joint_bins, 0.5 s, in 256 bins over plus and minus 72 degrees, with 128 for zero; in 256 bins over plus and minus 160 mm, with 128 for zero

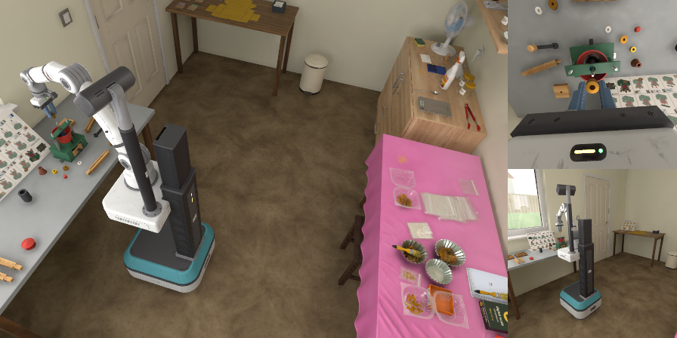R joints 14 27 89 0 64 -14, 607 -139 280, -1 0 -100, 0 100 0, 22. Torso joints 486. Base. Camera -667 831 1441, 12 -63 -77, -96 -27 7

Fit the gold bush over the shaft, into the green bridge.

128 132 134 128 118 128 0 128 128 128 128
